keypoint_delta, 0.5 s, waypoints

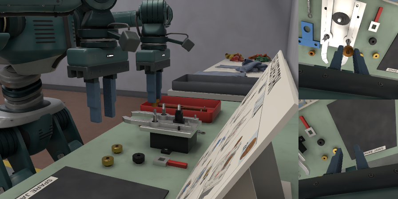R -88 142 481, 0 100 1, -54 0 -84, 27. L 11 159 680, 0 100 0, -41 -1 -91, 24. Base. Camera 294, 0 24 97, 100 2 0

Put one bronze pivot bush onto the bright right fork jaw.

R500500500 L502516500503500509495500491 B500500500
